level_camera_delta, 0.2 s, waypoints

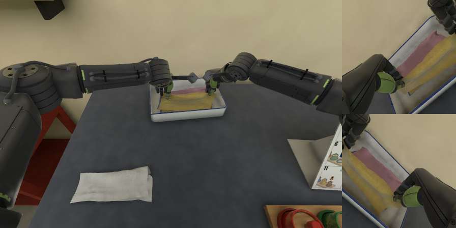R 164 461 514, -1 100 5, -32 -5 95, 0, tips 13 37 126, 17 49 125, 5 48 126, -13 47 122, -28 49 109. L -13 463 494, -1 100 5, -9 5 -100, 0, tips 13 -37 126, 17 -51 126, 4 -51 126, -13 -47 121, -28 -49 109. Base. Head 0 50. Camera 569, 0 77 64, 100 0 0

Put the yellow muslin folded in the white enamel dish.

R498510515499500499500t504527490i502487495m500493496r500501500l500501500 L498511514499500500500t504474490i503515494m500508496r500500500l500500500 B500500500
